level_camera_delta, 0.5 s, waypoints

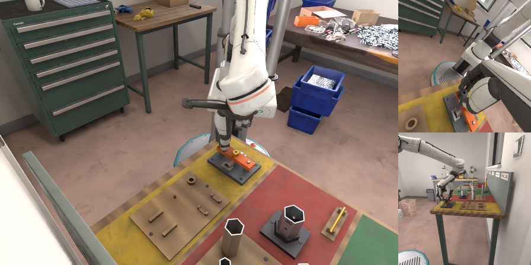R 82 486 546, -1 100 1, 8 -1 100, 18, tips 17 46 175, 34 83 177, 7 88 179, -15 61 80, -31 59 72. Base. Camera 556, 2 64 77, 100 -2 0

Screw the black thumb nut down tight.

R502499499499512499484t516536485i496481492m500475489r500500500l501500501 B500500500
